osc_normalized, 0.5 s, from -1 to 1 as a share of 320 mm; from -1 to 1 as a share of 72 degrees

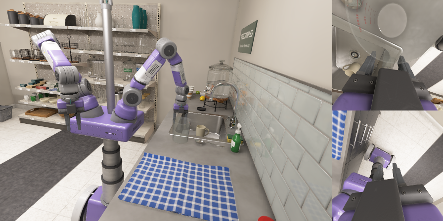R 380 51 232, 0 0 -100, 64 -77 0, 29. L -153 441 99, 0 0 -100, 26 -96 0, 64. Camera 990 581 584, -92 -19 -34, -22 97 5

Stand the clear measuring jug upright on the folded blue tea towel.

[0.000, 0.000, 0.000, 0.000, 0.000, 0.000, 0.39, 0.000, -0.001, -0.004, 0.000, 0.000, 0.000, 0.48]
